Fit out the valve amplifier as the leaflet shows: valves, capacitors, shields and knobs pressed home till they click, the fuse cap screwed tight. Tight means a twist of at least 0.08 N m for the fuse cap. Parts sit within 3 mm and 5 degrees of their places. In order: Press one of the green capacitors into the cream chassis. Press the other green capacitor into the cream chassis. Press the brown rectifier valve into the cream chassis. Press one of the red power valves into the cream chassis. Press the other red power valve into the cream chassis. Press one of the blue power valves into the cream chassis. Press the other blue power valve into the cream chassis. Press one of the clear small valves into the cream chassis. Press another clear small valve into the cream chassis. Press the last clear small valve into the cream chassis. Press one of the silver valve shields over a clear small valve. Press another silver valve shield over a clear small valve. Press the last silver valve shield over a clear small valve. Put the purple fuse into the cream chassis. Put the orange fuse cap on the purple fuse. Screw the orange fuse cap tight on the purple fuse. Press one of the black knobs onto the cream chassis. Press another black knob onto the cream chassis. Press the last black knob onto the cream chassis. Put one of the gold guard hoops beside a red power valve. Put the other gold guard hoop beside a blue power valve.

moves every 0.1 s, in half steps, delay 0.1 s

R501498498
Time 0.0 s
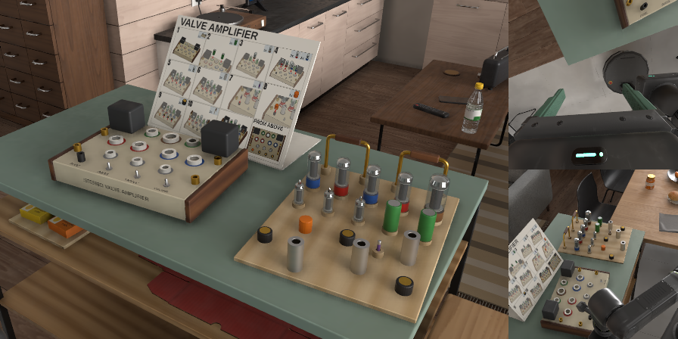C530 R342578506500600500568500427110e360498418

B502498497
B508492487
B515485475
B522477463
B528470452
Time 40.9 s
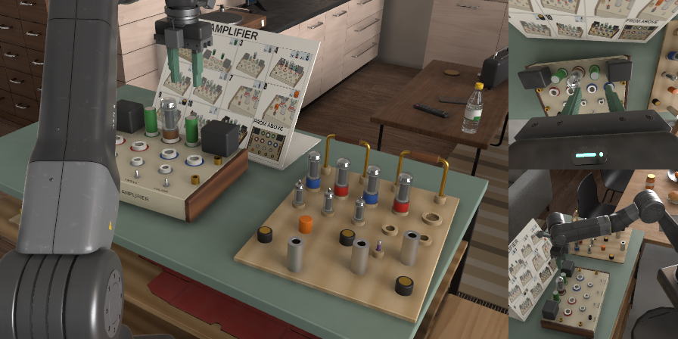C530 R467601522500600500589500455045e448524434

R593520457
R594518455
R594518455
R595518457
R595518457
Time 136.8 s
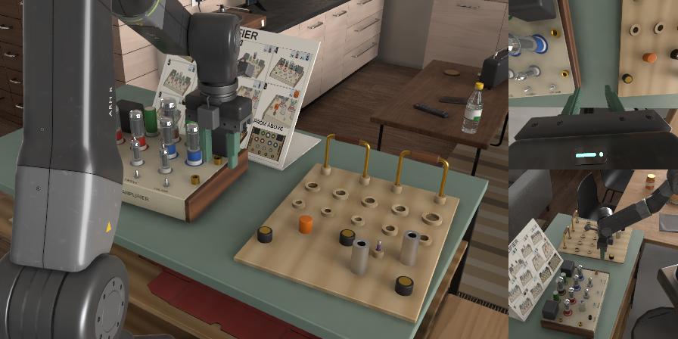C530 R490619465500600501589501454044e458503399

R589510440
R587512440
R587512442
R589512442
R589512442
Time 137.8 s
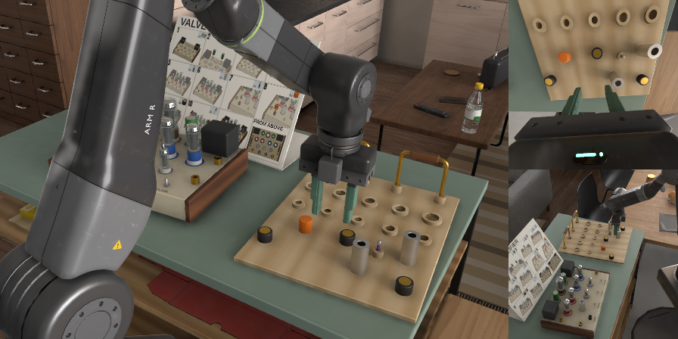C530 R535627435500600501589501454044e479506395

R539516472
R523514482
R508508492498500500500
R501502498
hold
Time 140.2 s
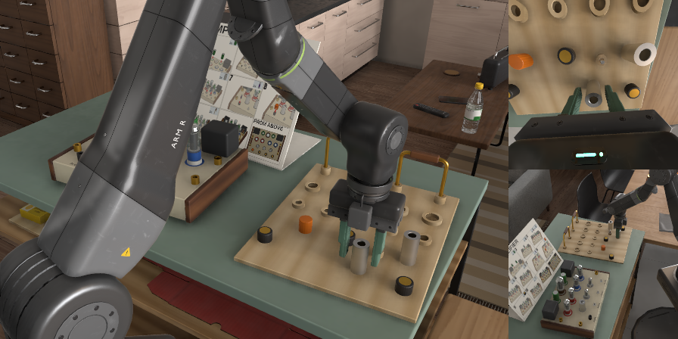C530 R545643429500600500589500455044e492514401

hold
R500498498502500500474
hold
hold
hold
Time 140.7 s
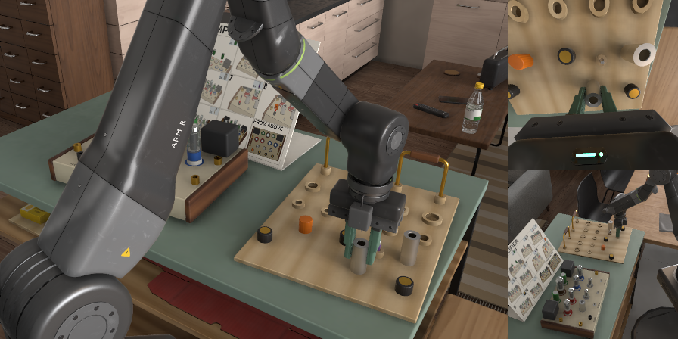C530 R545643429500600501589500455027e492514401

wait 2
R488482503
R476464512
R453454528
R432452543
R420454552
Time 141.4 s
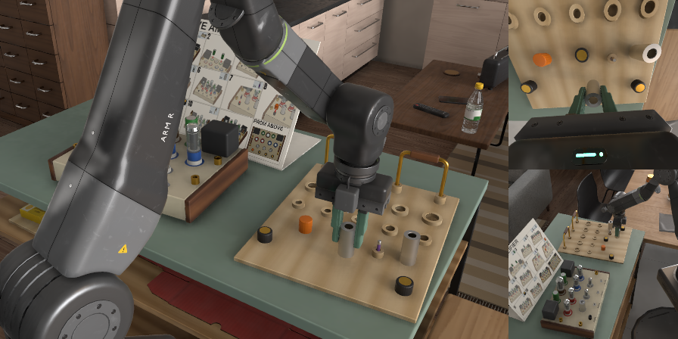C530 R538635433500600501589500455027e486510400

R414458555500500500500
R413462556
R413464556
R413466558
R413466558
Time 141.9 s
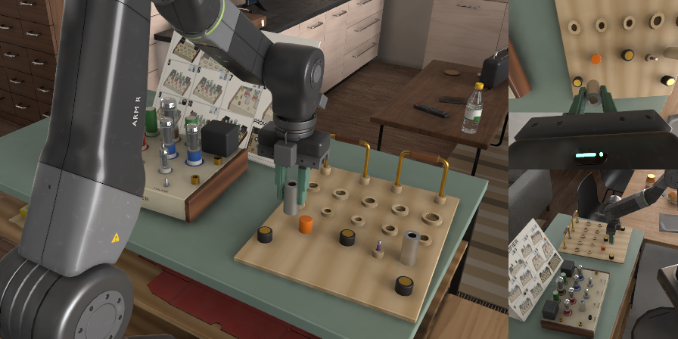C530 R514625449501600500589499455027e469505398

R411468558
R411470558
R411470558
R413468560
R413470560
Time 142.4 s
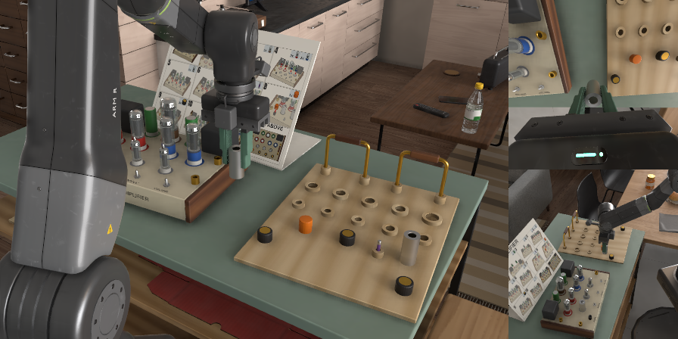C530 R490616466501600500589499455027e458503399

R411472558
R411474558
R411474558
R411476560
R411480560
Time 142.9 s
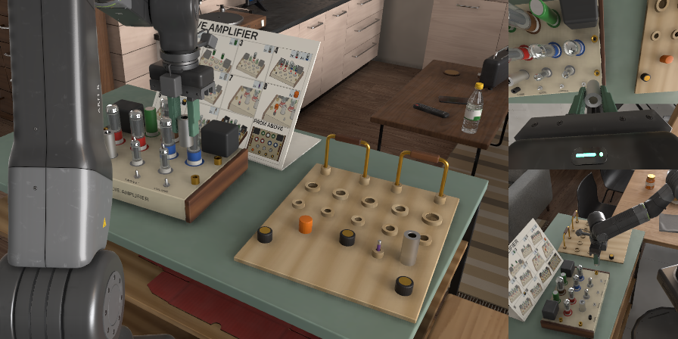C530 R466609482501600500589499455027e449504403

R411484558
R413490556
R424498551
R440508541
R463516525
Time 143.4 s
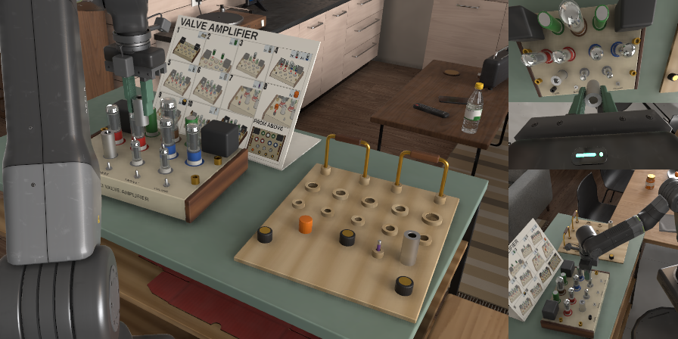C530 R443607498501600500589500455027e440509413

R480518511
R493512504
hold
hold
hold
hold
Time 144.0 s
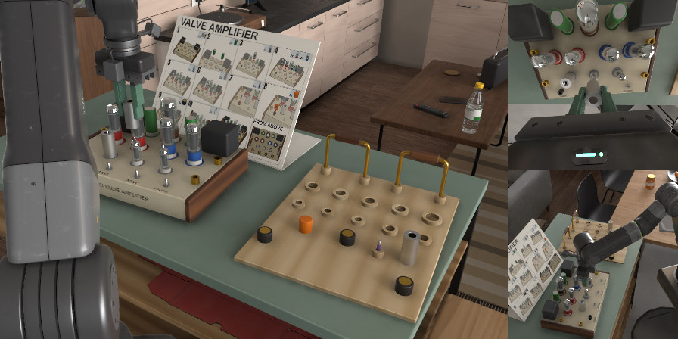C530 R439610501500600500589500455027e437512417

hold
R503498497
R505498497
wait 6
R500516498
R500536498
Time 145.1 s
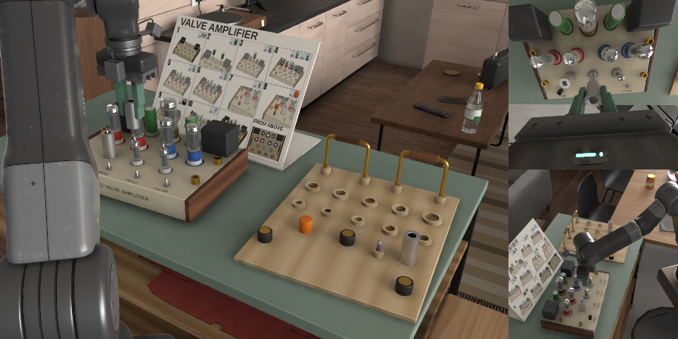C530 R439610501500600500589500455027e437512417

R501548498
R501550498
R501552498
R502548500
R501536498
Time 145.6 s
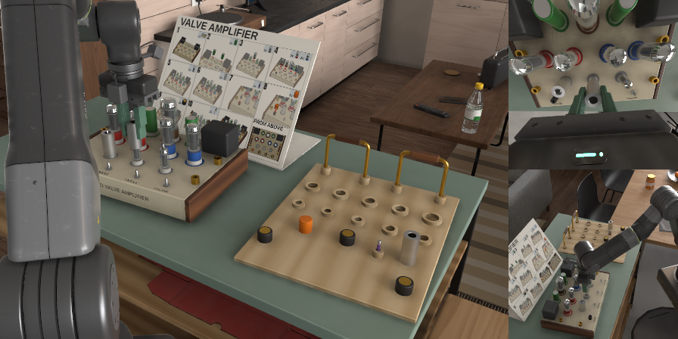C530 R439623501500600500589500455027e436515422

R501524498
R500514498500500500500
R501512498
hold
hold
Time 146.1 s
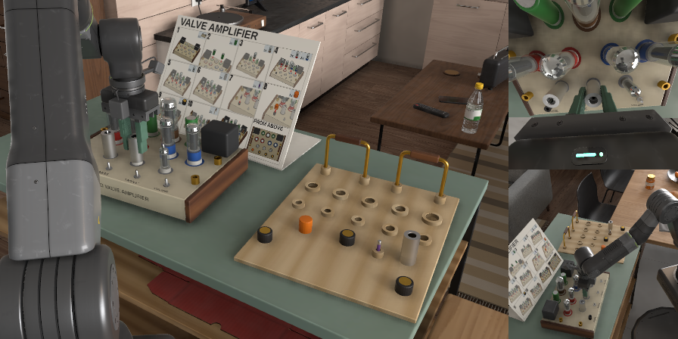C530 R439630501500600500589500455027e436518425

hold
R502508500
R500516500
R501518498
R502522500
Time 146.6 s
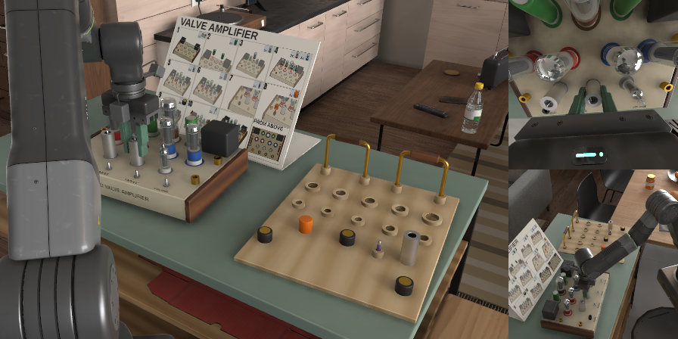C530 R439631501500600500589500455027e436518426

hold
R502524500
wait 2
R502512500
R502502500500500500517
R502500500
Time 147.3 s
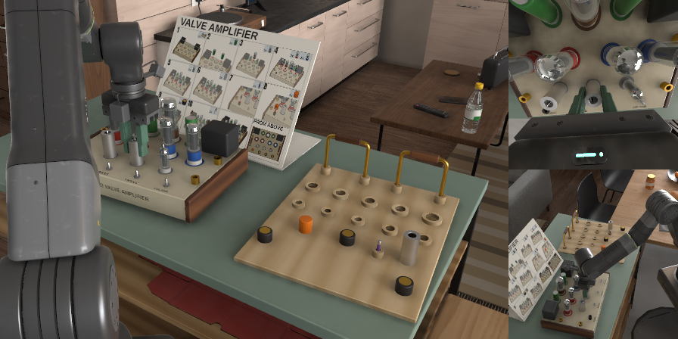C530 R439631501500600500589500455027e436518426

hold
hold
hold
hold
R501494496
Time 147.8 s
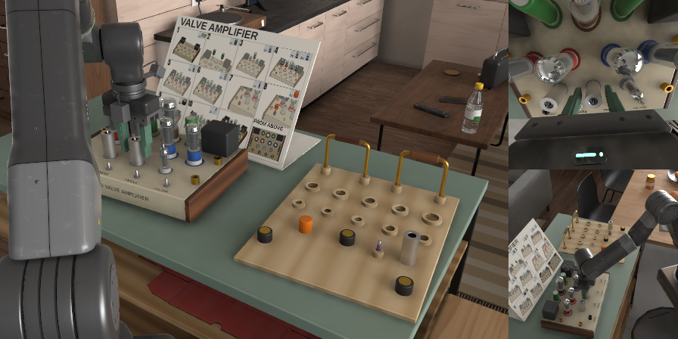C530 R439631501500600500589500455044e436518426

R501478496
R503460497
R511440493
R522428489
R539436481
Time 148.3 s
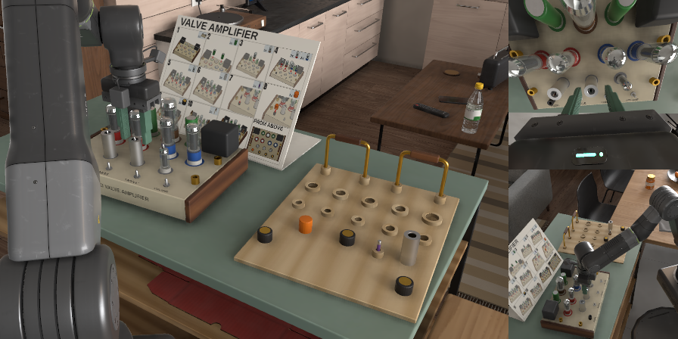C530 R440621500500600500589500455044e437515422

R553456471
R569478463
R582496458
R590506454
R593508451
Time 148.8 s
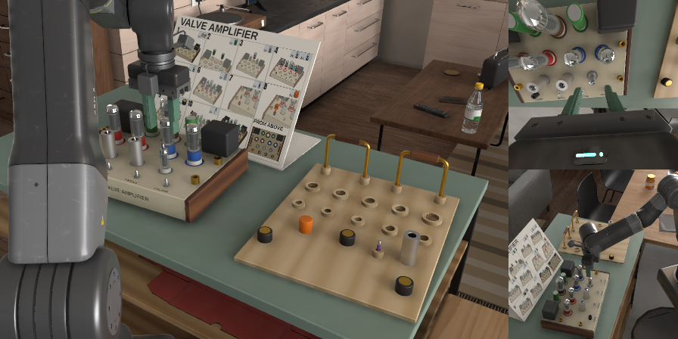C530 R458614491500600500589500455044e444509413

R593510449
R593510451
R593510451
R593510451
R593510451
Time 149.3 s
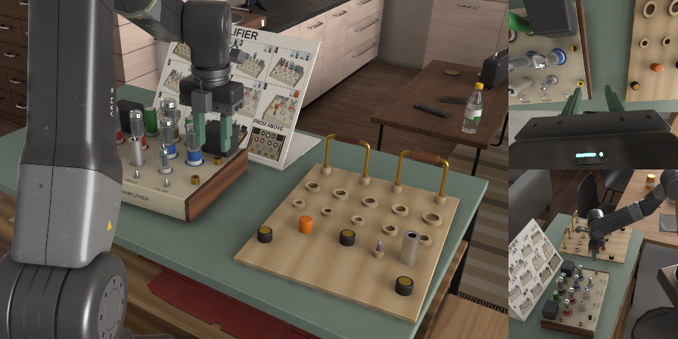C530 R486617476500600500589501455044e456506406

R593510449
R593508449
R593508451
R593510451
R593510451
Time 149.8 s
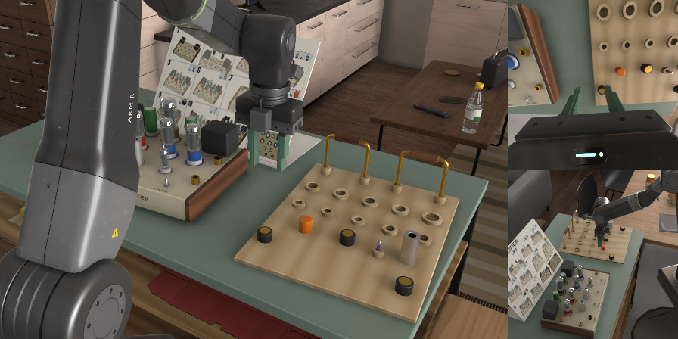C530 R509619464500600500589501455044e465506404

R593510451
R593512451
R591512452
R591512450
R591512450
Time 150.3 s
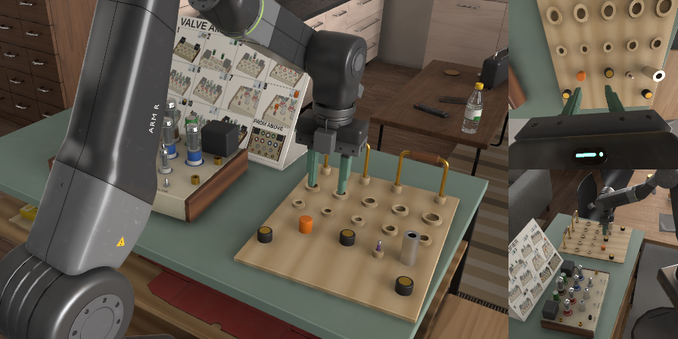C530 R535623451500600500589500455044e477509403

R591514452
R589516452
R585516453
R575516460
R560518467
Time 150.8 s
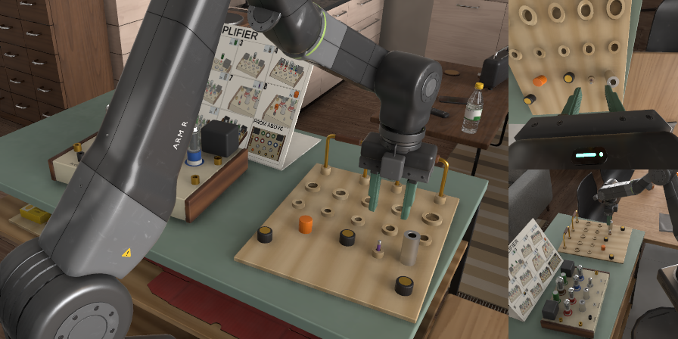C530 R562628437500600500589500455044e495516401

R540516476
R523514484
R508508492
hold
hold
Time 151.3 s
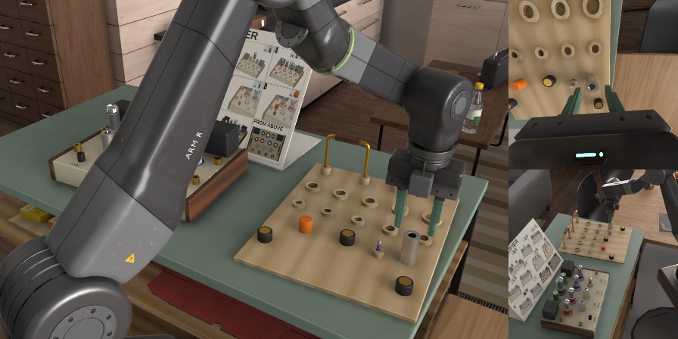C530 R568631434500600500589500455044e500519401

hold
hold
R498498499
R496496499
hold
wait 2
